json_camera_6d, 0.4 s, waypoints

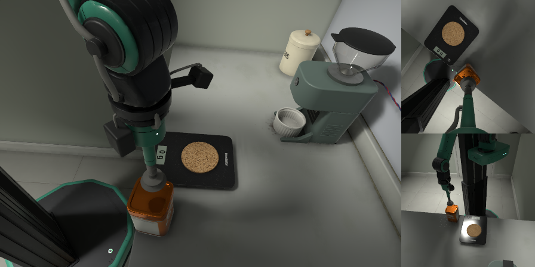R -82 83 420, -7 65 76, 68 59 -43, 40. Camera 548, 7 -65 -76
{"arm": {"position": [-0.082, 0.083, 0.420], "rotation": [0.727, -0.485, 0.486, 0.683, 0.588, -0.434], "gripper": 0.040}}

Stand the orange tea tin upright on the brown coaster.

{"arm": {"position": [-0.085, 0.081, 0.420], "rotation": [0.727, -0.485, 0.487, 0.683, 0.588, -0.434], "gripper": 0.040}}
